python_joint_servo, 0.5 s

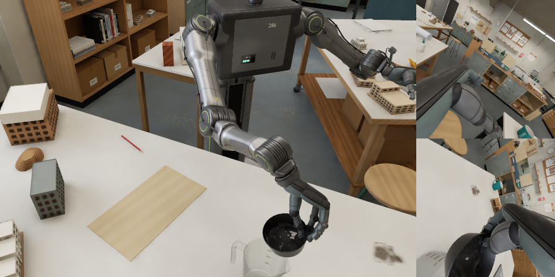R joints 61 18 54 -140 77 104, 905 -229 204, 44 -20 -87, 27 96 -8, 0, tips 18 48 147, 25 64 149, 5 62 148, -14 57 144, -33 61 130. L joints 5 55 141 -3 -90 135, 578 509 325, 93 -10 -35, -12 -99 -3, 114, tips 18 13 147, 25 -124 148, 5 -124 149, -15 -125 145, -33 -123 122. Torso joints 753. Camera 1328 -677 941, -74 28 -61, 34 94 2
right.servo_j([1.059, 0.321, 0.944, -2.436, 1.349, 1.816])
right.gripper.move(0.000)
right.move_thumb(0.018, 0.048, 0.147)
right.move_index(0.025, 0.064, 0.149)
right.move_middle(0.005, 0.062, 0.148)
right.move_ring(-0.014, 0.057, 0.144)
right.move_little(-0.033, 0.061, 0.130)
left.servo_j([0.095, 0.953, 2.454, -0.045, -1.562, 2.350])
left.gripper.move(0.114)
left.move_thumb(0.018, 0.013, 0.147)
left.move_index(0.025, -0.124, 0.148)
left.move_middle(0.005, -0.124, 0.149)
left.move_ring(-0.015, -0.125, 0.145)
left.move_little(-0.033, -0.123, 0.122)
torso.move(0.753)

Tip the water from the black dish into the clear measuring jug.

right.servo_j([1.076, 0.330, 0.895, -2.423, 1.313, 1.806])
right.move_thumb(0.021, 0.075, 0.136)
right.move_index(0.024, 0.048, 0.143)
right.move_middle(0.005, 0.056, 0.145)
right.move_ring(-0.014, 0.054, 0.143)
left.servo_j([0.094, 0.954, 2.454, -0.045, -1.562, 2.352])
